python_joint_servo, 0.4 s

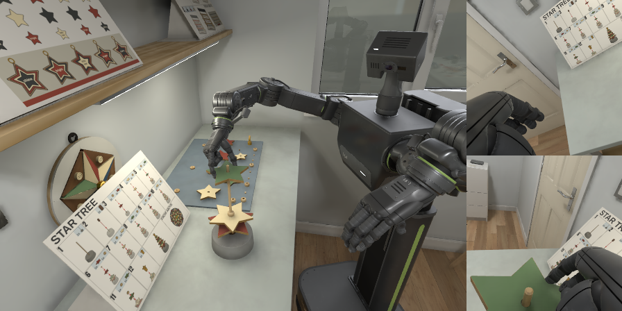R joints 108 17 -93 71 -67 54 -150, 579 80 282, -24 38 -89, 84 54 0, 42, tips 13 3 105, 13 77 105, 6 38 52, -9 36 47, -18 35 43. L joints 43 119 -16 112 115 -72 12, 363 438 345, 0 0 -100, -100 0 0, 81, tips 13 10 103, 18 -89 104, 3 -90 105, -11 -90 102, -24 -88 86. Torso joints 694. Base. Camera 635 746 704, -11 -86 -49, -99 15 -5
right.servo_j([1.887, 0.291, -1.616, 1.246, -1.178, 0.943, -2.611])
right.gripper.move(0.042)
right.move_thumb(0.013, 0.003, 0.105)
right.move_index(0.013, 0.077, 0.105)
right.move_middle(0.006, 0.038, 0.052)
right.move_ring(-0.009, 0.036, 0.047)
right.move_little(-0.018, 0.035, 0.043)
left.servo_j([0.755, 2.085, -0.286, 1.953, 2.007, -1.252, 0.208])
left.gripper.move(0.081)
left.move_thumb(0.013, 0.010, 0.103)
left.move_index(0.018, -0.089, 0.104)
left.move_middle(0.003, -0.090, 0.105)
left.move_ring(-0.011, -0.090, 0.102)
left.move_little(-0.024, -0.088, 0.086)
torso.move(0.694)
base.move(0.000, 0.000, 0.000)

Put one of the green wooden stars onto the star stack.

right.servo_j([1.762, 0.327, -1.718, 1.356, -1.280, 0.757, -2.578])
right.gripper.move(0.027)
right.move_thumb(0.014, 0.018, 0.104)
right.move_index(0.014, 0.062, 0.106)
